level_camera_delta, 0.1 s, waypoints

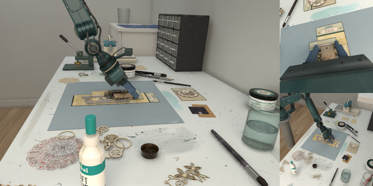R -12 278 745, 64 75 14, 22 0 -98, 53. Camera 296, 1 35 94, 100 -4 0

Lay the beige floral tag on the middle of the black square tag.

R500500500500500500497
